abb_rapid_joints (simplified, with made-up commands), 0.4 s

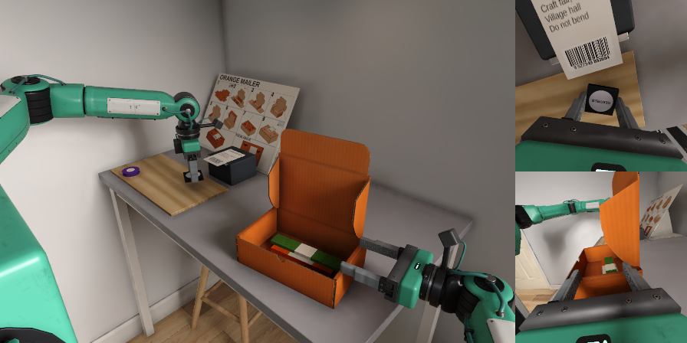R joints 53 43 -59 80 -28 69 -91, 621 -136 81, -15 99 -3, 99 15 0, 80. L joints 103 58 -111 86 -83 80 -1, 636 436 55, 0 0 -100, -46 -89 -1, 54. Torso joints 518. Base. Camera 122 -395 525, 62 65 -44, 72 -69 -2
T_ROB_R: MoveAbsJ [53.3,42.9,-59.0,79.6,-27.8,69.1,-90.6], v10, fine, tool0;
T_ROB_R: g_MoveTo 80.0;
T_ROB_L: MoveAbsJ [103.2,57.5,-111.3,85.6,-82.5,80.4,-1.4], v10, fine, tool0;
T_ROB_L: g_MoveTo 54.1;
Set_torso [517.9];
Set_base [0.0,0.0,0.0];

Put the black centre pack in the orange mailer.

T_ROB_R: MoveAbsJ [53.5,43.0,-59.5,79.5,-28.8,69.0,-90.8], v20, fine, tool0;
T_ROB_R: g_MoveTo 80.2;
T_ROB_L: MoveAbsJ [108.5,55.8,-111.1,97.5,-80.6,83.4,20.9], v300, fine, tool0;
T_ROB_L: g_MoveTo 50.4;
Set_torso [515.4];
Set_base [0.0,0.2,0.0];
